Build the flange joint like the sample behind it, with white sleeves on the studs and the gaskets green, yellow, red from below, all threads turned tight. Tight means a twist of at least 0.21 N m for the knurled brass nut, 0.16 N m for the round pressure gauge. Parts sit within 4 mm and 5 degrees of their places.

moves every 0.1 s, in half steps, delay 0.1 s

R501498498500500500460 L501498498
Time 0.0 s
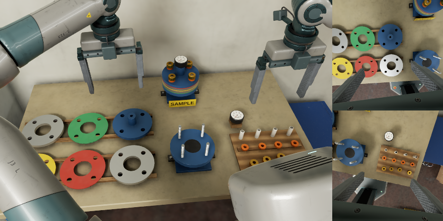C546 R574637392500600500599500516128e654585370 L462637404500600500599500516128e408584340

R498510501500500500460
R495530509500500500460
R490558518500500500460
R487586529500502500461
R483606536e487550536
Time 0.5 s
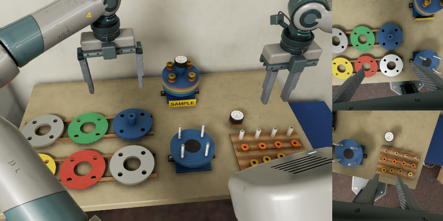C546 R573643395500600500599500516032e654588373 L462637404500600500599500516128e408584340

R481618540e484554537
R481624542e483554536
R481626542
R481626542
R479626542502502501500
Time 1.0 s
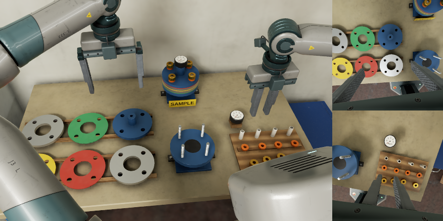C546 R569667403500600499599500515032e651599380 L462637404500600500599500516128e408584340

R479624542
R482622538e473564534
R486606531
R489586522
R492558512
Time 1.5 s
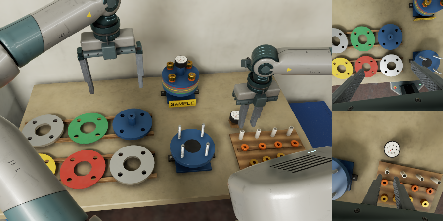C546 R566689411500600499599500514032e646610386 L462637404500600500599500516128e408584340

hold
hold
hold
hold
hold
hold
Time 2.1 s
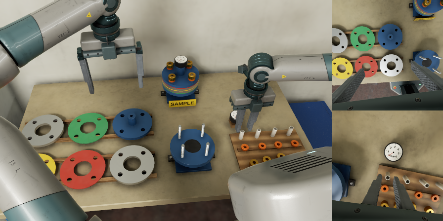C546 R565693411500600500599500514032e646613387 L462637404500600500599500516128e408584340

hold
R501496496
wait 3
R501502498
R500516500
R500534500
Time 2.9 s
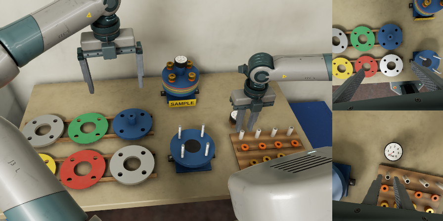C546 R565694411500600500599500514032e646613387 L462637404500600500599500516128e408584340

R500546500
R501548498
R501538498
R501524498
R501512498
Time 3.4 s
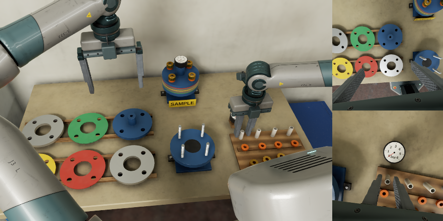C546 R565701412500600500599500514032e645618388 L462637404500600500599500516128e408584340

hold
hold
R501500498500500500478
hold
hold
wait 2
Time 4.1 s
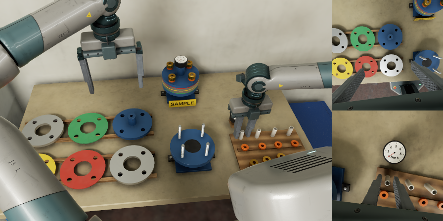C546 R565702412500600500599500514024e645618388 L462637404500600500599500516128e408584340

hold
hold
R501498498500500500494
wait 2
R501474498 L492510498500492500460
R499448498e497470497 L485524500500482500460
R489412496e493452496 L472542502500470500460
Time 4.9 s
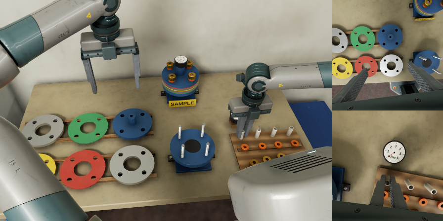C546 R565700412500600500599500514014e646617387 L462638404500600500598500519088e408584340

R475390494e480438498 L465556504500460500474
R447382488e456434507 L458566506500454500500
R424388483e433434515 L456572507500450500500
R398402479e411440523 L454572507502448501500
R384416477e391448527 L454574507502448501500
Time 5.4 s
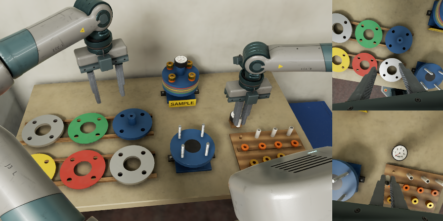C546 R556680410500600500599500514014e638604389 L454650406500600500589500547062e403589338

R372430475e383456527 L454572507500448500500
R366442472e375462525 L454572507500448500500
R363458470e370470523 L456572505500448500500
R358470471e364478519 L456572505500448500500
R358482471e364486515 L456572507502448501500
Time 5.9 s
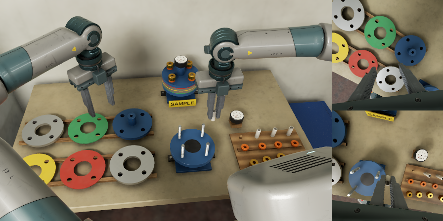C546 R530669405501600500599499514014e614597393 L445664408500600499567500574062e399595336

R364492473e369494510 L456572507502448501500
R390504477 L456572507502448501500
R418514481 L458572508500448500500
R454514488 L458572508500450500500
L458572508500448500500
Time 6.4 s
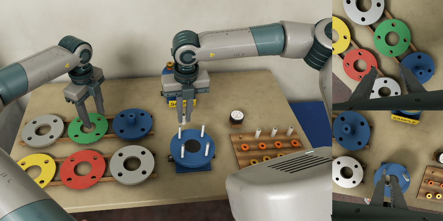C546 R510670401501600500599499514014e594596394 L437679409500600500539500592062e395602335

L458572508500448500500
L458572506502448501500
R501500498 L458574506501450502500e494532505
L458576506501452502500e496532507
L465570506500460500500e499530510
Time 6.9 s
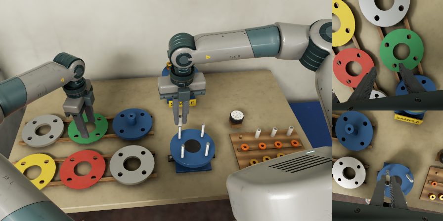C546 R509671401500600500599500514014e593597395 L428693411500600500506500600062e393608335

R502498499 L474562503500468500500
L487540502
hold
L498506499
L501500498
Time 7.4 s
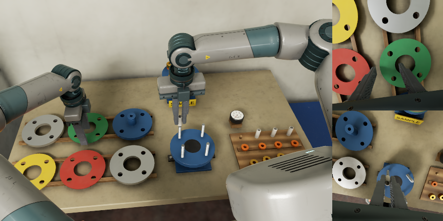C546 R509671401500600500599500514014e593596395 L425701412500600500492500600062e393612336

hold
R502498499
hold
hold
L505496497
R504498499 L505494497
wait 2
L503496497
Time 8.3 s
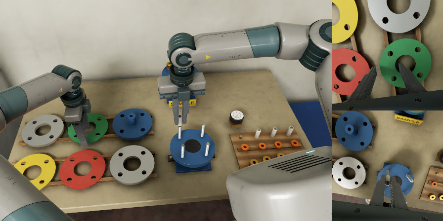C546 R509671401500600500599500514014e593596395 L425701412500600500492500600062e393612336

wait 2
R503498497
R503500497
R502504499
R502508499
R502510499
R502512499
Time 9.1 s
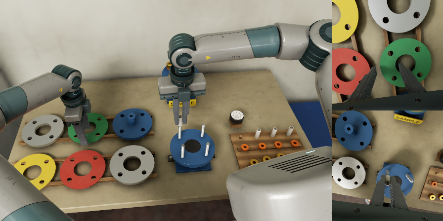C546 R509672401500600500599500514014e593597395 L425701411500600500492500600062e392612335

R502512499
R502510499
hold
hold
hold
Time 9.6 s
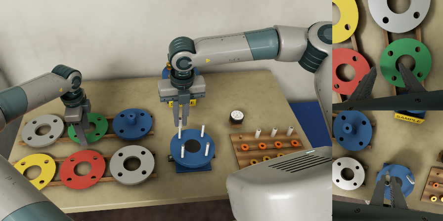C546 R509674402500600500599500514014e594598395 L425701412500600500492500600062e392612335

hold
R503516497
R503534497
R502552499
R502558499
R502558499
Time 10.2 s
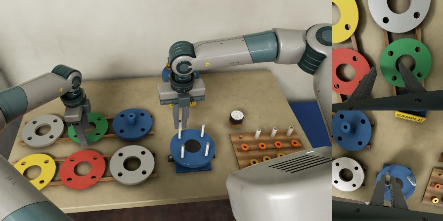C546 R509679402500600500599500514014e593602396 L425701411500600500492500600062e392612335

R503554497
R503540497
R503526497500500500511
R502512499
hold
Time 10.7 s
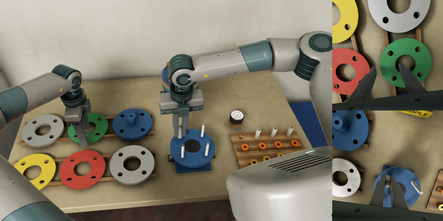C546 R509687401500600500599500514025e593607398 L425701412500600500492500600062e392612335

hold
R501500498
hold
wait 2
R502474499e499484496
R502448499e502470492
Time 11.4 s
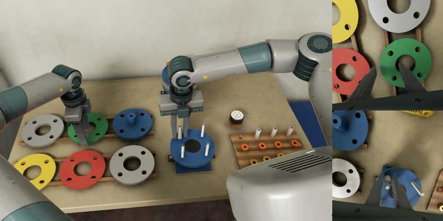C546 R509688401500600500599500514025e593607398 L425701412500600500492500600062e392612335

R504412499e504450487
R511388499
R537388503500502500500
R567404508500504500506
R600448514500504500500
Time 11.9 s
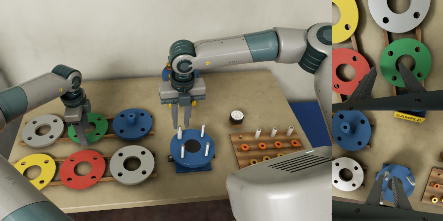C546 R511672402500600500599500514026e597596395 L425701411500600500492500600062e392612335

R621488516500504500500e612500490
R633522518500506500500e622518491
R636538519500506500500e625526488
R636544519500506500500e624532484
R638548519500506500500
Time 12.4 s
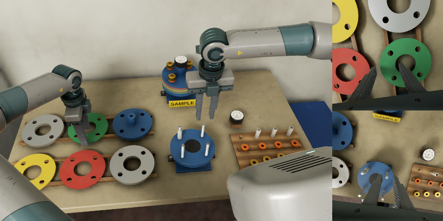C546 R533671406500600500599500510031e620598392 L425701412500600500492500600062e392612335

R636552519500506500500
R636554519500506500500
R637556517501506498500
R635556518501506498500e608544460
R631556517501506498500e601542458
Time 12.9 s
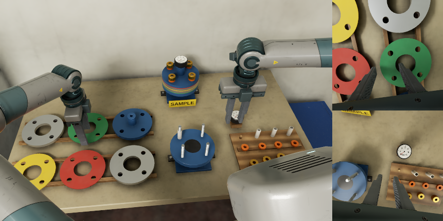C546 R559681410499600500600501507031e644606386 L425701412500600500492500600062e392612335

R623558517e591538457
R599554512498504499500e571538465
R573548508
R541532504500502500500
R520518502
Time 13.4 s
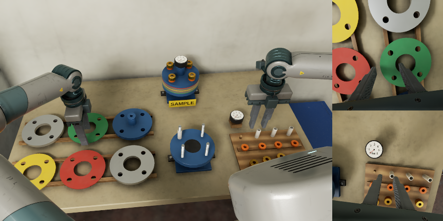C546 R579692412500600499600500504031e657613380 L425701412500600500492500600062e392612335

hold
hold
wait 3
R499498498
hold
hold
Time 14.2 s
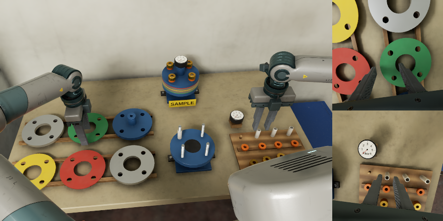C546 R581693413500600500600500503031e658614379 L425701412500600500492500600062e392612335

R497516497
R497534497
R499548498
R501548498
R500536500
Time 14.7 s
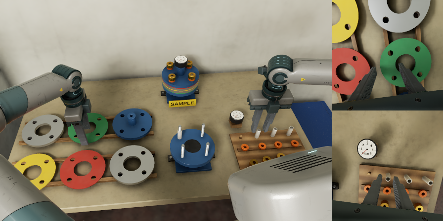C546 R580698413500600500600500503031e658617380 L425701412500600500492500600062e392612335

R501524498
hold
R501504498
hold
R501500498500500500479
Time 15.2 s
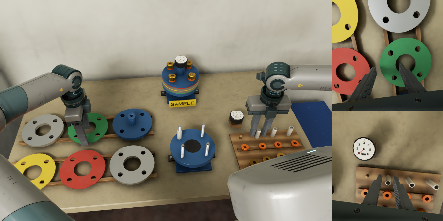C546 R580702413500600500600500503031e657618381 L425701412500600500492500600062e392612335

hold
hold
R501500498500500500494
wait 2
R501476498
R499450498
R488414492e490452497
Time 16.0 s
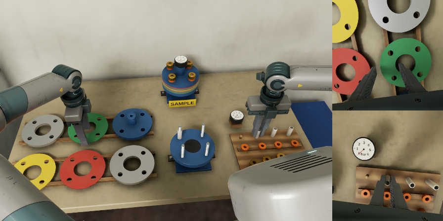C546 R580701413500600500600500503014e658618380 L425701412500600500492500600062e392612335

R474390484
R449388468
R426400454
R403418441
R390434435e412448536
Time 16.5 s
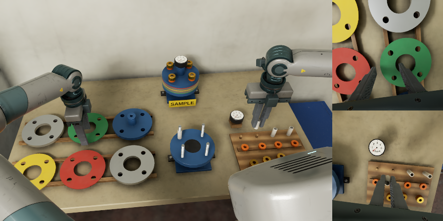C546 R572683408500600500600500503014e651606382 L425701411500600500492500600062e392612335

R383444431e401448537
R382448428e393448534
R381452426e390452531
R379456425e382456529
R381466426e381462526
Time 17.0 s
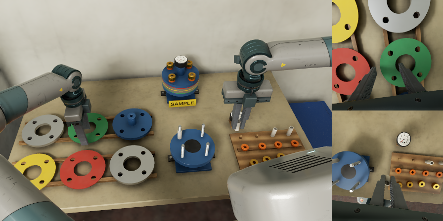C546 R550672396500600500600500503014e632596388 L425701412500600500492500600062e392612335

R386476429e382470522
R407494442e400482518
R432508456
R460512473
hold
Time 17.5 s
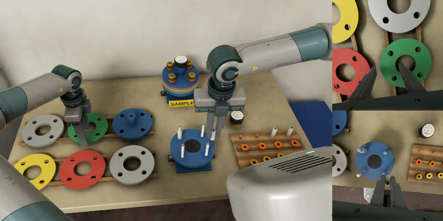C546 R531670385500600500600500503014e614592391 L425701411500600500492500600062e392612335

hold
hold
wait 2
R502500499
R504504499
R504508499
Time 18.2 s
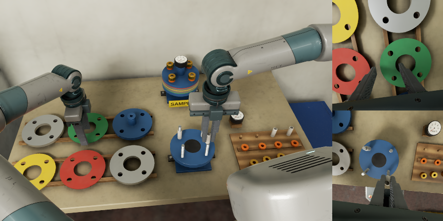C546 R529671384500600500600500503014e613592392 L425701411500600500492500600062e392612335

R504510499
R504512499
R502512499
R502510499
hold
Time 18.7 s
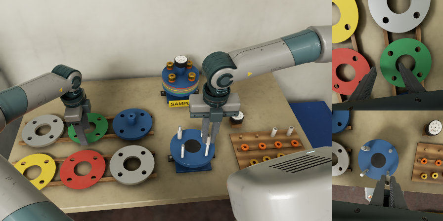C546 R530673384500600500600500503014e613594392 L425701411500600500492500600062e392612335

hold
hold
hold
R502516499
R502534499
R502550499
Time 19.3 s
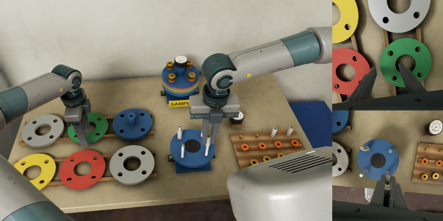C546 R530675384500600500600500503014e613595393 L425701411500600500492500600062e392612335

R502558499
R501556498
R501552496e488532511
R501540496e491522508
R502526499500500500511
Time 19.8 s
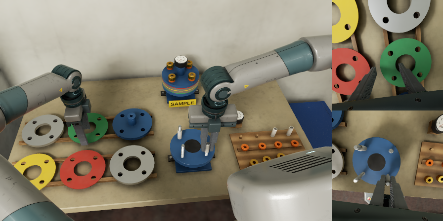C546 R530685384500600500600500503014e612601395 L425701412500600500492500600062e392612335

R502514499
hold
hold
hold
hold
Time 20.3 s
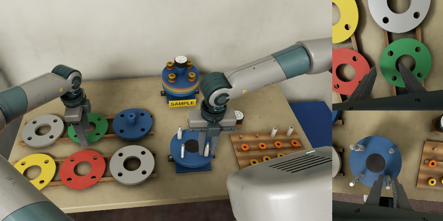C546 R530688384500600500600500503025e612602395 L425701411500600500492500600062e392612335

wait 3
R503498497
hold
hold
R502498499
hold
hold
R502476499
R502450499
R504414499
R510390501
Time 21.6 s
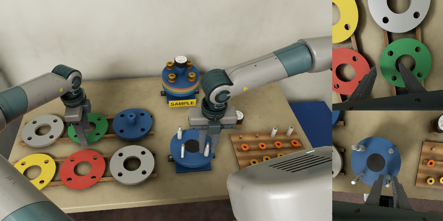C546 R530683384500600500600500503025e613599394 L425701412500600500492500600062e392612335

R532390512500502500500e540444472
R561408525500504500506
R591452538500506500500
R611494549500506500500
R620528552500506500500e614540476
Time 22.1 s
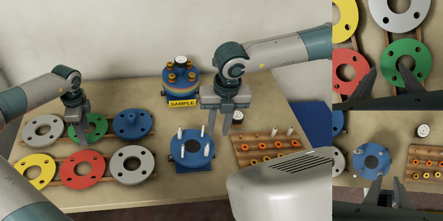C546 R540668389500600500600500501031e626593389 L425701411500600500492500600062e392612336

R625544555500506500500e613548474
R626548553500506500500e610550469
R626550553501506498500e607550466
R626550553501508498500
R625552555
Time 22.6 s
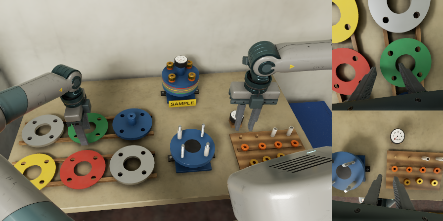C546 R564677400500600500600500497031e647602383 L425701411500600500492500600062e392612335

R625552555501508498500
R623552555e585546455
R622552552500508500500
R614552550
R593550539502506501500
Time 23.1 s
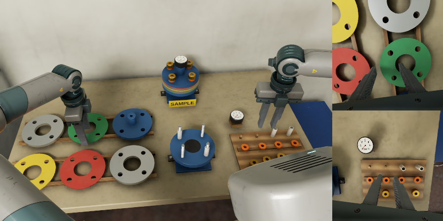C546 R587687410499600499600501492031e664611374 L425701412500600500492500600062e392612335

R566546529502504499500
R539532516
hold
hold
hold
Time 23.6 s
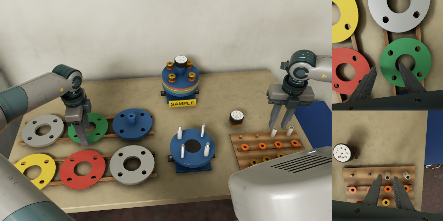C546 R596693414500600500600500491031e669615371 L425701412500600500492500600062e392612335

hold
hold
hold
R499498498
R497498497
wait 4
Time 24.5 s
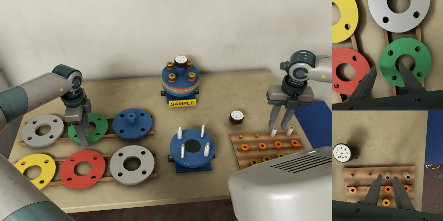C546 R595693414500600500600500491031e668615371 L425701412500600500492500600062e392612335

R501516498
R501532498
R501546498
R501548498
R499538498
R501524498
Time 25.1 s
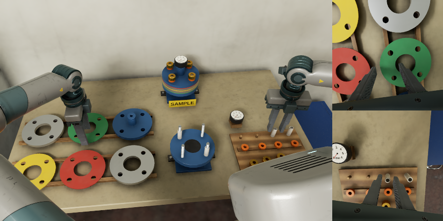C546 R595700414500600500600500491031e668619372 L425701412500600500492500600062e392612335

R501512498
hold
hold
R501500498500500500479
hold
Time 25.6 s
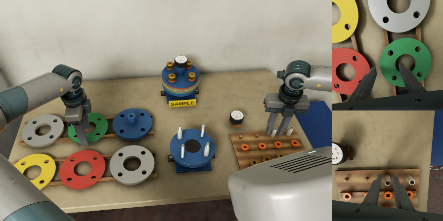C546 R595702414500600500600500491031e668620372 L425701412500600500492500600062e392612335

hold
R499498498500500500495
hold
R501498498500500500495
Re495492503
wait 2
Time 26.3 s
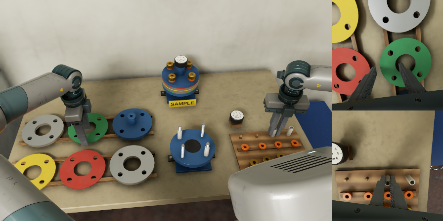C546 R595702414500600500600500491014e668619372 L425701412500600500492500600062e392612335

hold
hold
R501472498
R497444497
R481408492
R461388484
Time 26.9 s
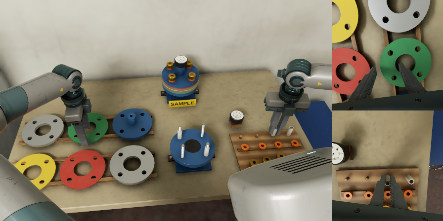C546 R595698414500600500600500491014e668616372 L425701412500600500492500600062e392612335

R430390470
R400406459e433442540
R377428452e415442551
R365444448e401444556
R360452445e391450556
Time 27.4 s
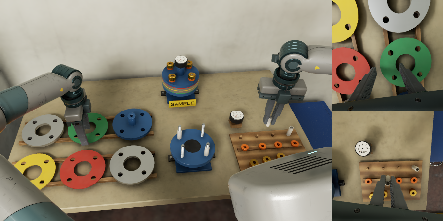C546 R579680408500600500600500491014e656605378 L425701412500600500492500600062e393612336

R359456442e385454553
R357456441e378456550
R357460441e373456545
R355464441e366460541
R354470443e362464535
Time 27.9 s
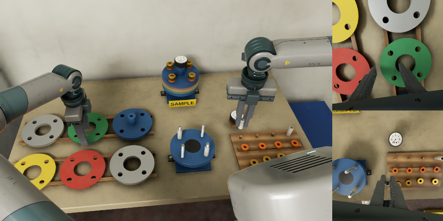C546 R552672398501600500600499491014e633596388 L425701412500600500492500600062e393612335

R355476441e357470529
R354484443e353474524
R355490441e352480517
R361496443e356488512
R385506452e379498507
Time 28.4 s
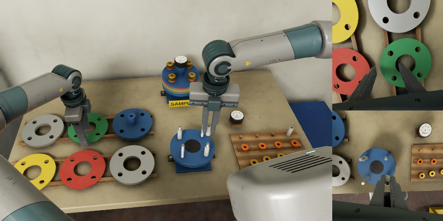C546 R524668388501600500600499491014e605590392 L425701412500600500492500600062e392612335

R413514463
R450514478
R476510489
hold
hold
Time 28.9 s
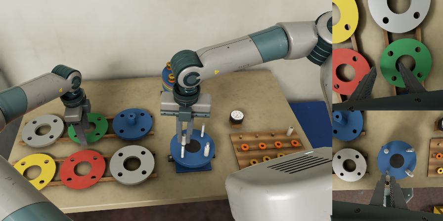C546 R510671382500600500600500490014e594591392 L425701412500600500492500600062e393612335

hold
hold
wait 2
R505498497
hold
hold
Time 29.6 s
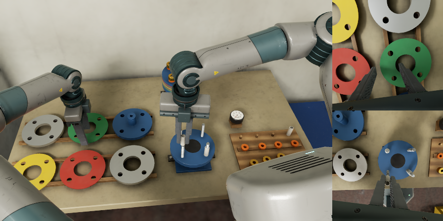C546 R510671382500600500600500491014e594591392 L425701411500600500492500600062e392612335

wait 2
R502500499
R504504501
R504508501
R504510501
R502510499
R502510499
